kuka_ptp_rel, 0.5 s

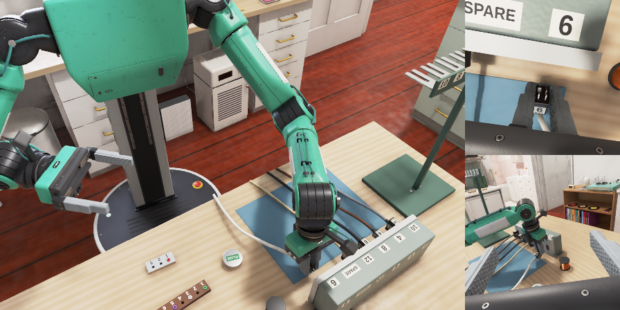R joints 18 39 -14 130 -105 43 -18, 527 -134 325, 55 83 -7, 83 -55 4, 110. L joints 48 21 -39 74 37 -97 -145, 710 219 53, 16 2 -99, 12 -99 0, 17. Torso joints 615. Camera 1031 -127 840, -65 30 -70, 42 91 0

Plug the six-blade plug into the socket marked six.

R: PTP_REL {A1 0.01, A2 0.00, A3 0.00, A4 -0.07, A5 0.08, A6 -0.02, A7 -0.08}
L: PTP_REL {A1 -8.28, A2 5.46, A3 -1.82, A4 15.92, A5 -11.49, A6 11.35, A7 7.73}
L: GRIP(0.3)
